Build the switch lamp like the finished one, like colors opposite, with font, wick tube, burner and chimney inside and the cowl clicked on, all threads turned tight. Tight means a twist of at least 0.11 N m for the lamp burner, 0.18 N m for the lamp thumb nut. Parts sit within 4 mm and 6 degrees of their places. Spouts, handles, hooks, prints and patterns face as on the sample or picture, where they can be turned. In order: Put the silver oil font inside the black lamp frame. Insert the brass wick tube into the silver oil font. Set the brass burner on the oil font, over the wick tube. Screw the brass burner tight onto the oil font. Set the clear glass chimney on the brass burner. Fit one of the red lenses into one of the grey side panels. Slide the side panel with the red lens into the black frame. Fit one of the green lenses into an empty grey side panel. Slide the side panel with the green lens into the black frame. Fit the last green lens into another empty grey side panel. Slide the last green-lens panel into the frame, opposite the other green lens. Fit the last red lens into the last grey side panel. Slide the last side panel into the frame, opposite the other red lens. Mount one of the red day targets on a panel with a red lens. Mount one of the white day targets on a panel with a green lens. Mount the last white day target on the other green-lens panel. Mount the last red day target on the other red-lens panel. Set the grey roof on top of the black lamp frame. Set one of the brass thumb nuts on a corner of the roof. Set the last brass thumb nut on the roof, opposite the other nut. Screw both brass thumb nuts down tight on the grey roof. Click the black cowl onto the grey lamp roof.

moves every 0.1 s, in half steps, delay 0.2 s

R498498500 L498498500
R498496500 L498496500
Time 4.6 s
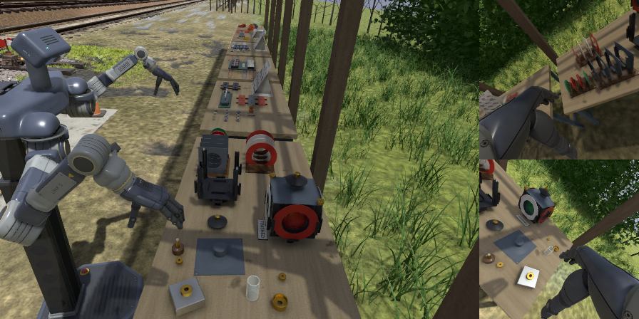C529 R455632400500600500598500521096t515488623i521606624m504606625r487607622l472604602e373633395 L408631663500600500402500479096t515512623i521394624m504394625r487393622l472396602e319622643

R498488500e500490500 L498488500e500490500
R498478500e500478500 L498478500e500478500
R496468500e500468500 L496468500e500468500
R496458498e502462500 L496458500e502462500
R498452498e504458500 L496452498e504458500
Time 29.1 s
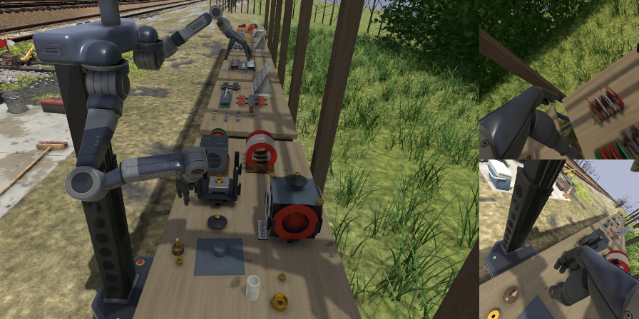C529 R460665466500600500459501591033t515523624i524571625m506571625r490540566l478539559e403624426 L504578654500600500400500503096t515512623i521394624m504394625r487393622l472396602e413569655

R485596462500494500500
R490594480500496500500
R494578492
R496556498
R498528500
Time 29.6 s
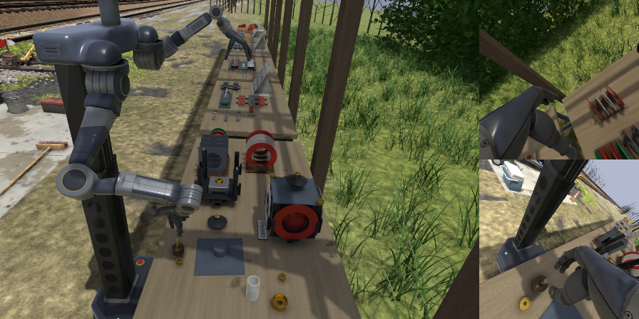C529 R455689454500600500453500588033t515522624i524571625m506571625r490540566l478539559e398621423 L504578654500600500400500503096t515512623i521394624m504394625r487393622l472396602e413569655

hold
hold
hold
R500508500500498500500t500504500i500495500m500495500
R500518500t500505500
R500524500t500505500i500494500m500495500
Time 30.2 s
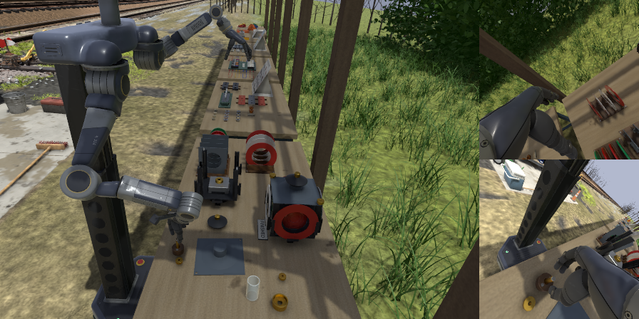C529 R455695454500600500453500588033t515522624i524571625m506571625r490540566l478539559e399623425 L504578654500600500400500503096t515512623i521394624m504394625r487393622l472396602e413569655

R500524500t500504500i500494500m500494500
R500516500t500504500i500495500m500495500
R498508500i500494500m500494500
Rt500504500i500494500m500494500
Rt500504500i500494500m500494500
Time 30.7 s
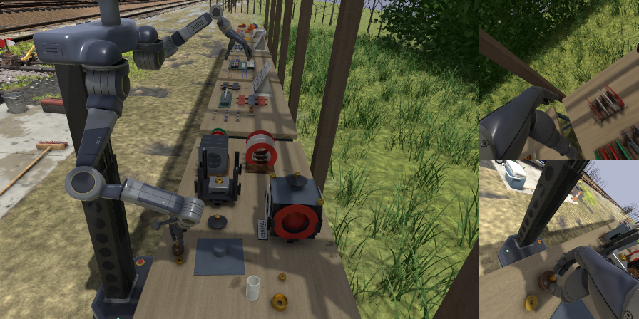C529 R456700454500600500452500588019t515529624i524563626m506562626r490540566l478539559e401624426 L504578654500600500400500503096t515512623i521394624m504394625r487393622l472396602e413569655

R498500498t500504500i500494500m500494500
Rt500504500i500494499m500494499
Rt500504500i500494499
Rt500504499i499498499m500498499
Rt501511496i498496498m499496497r500500498l501500498
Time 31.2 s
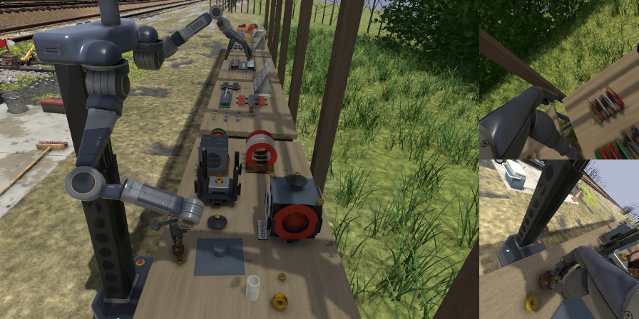C529 R456700454500600500452500588006t515533624i524554626m506554626r490540566l478539559e401624426 L504578654500600500400500503096t515512623i521394624m504394625r487393622l472396602e413569655

R498498500t502517493i497494497m499493496r500500497
R498490500t502517494i498492497l501501497
R498482498i498490497m500493497r500500497
R498474498t501514495i498489496r500500497l501500498
R498470500l500500498
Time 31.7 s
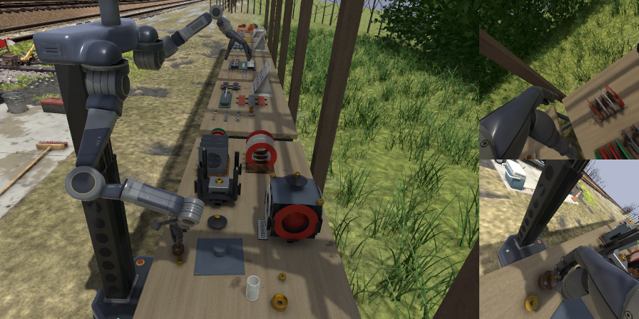C529 R456700454500600500452500588002t515537623i524555626m506552625r490540563l479539557e401624426 L504578654500600500400500503096t515512623i521394624m504394625r487393622l472396602e413569655

R498480498r500500497l500500498
hold
Rr500501497l500501498
hold
R498496500
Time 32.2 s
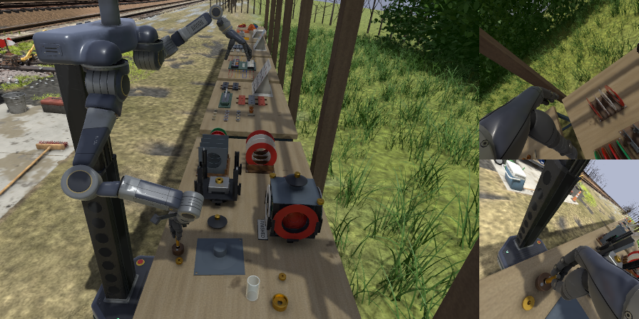C529 R456694454500600500452500588001t515537623i525554626m506552625r490540559l479540554e400623425 L504578654500600500400500503096t515512623i521394624m504394625r487393622l472396602e413569655

R498476502r500501498l500501498
R500452504500502500500
R504430514500506500500e494486486
R509418528500510500500r499502499e498488488
R515420548502516500500e504500500
R523432566502524500500e512512510
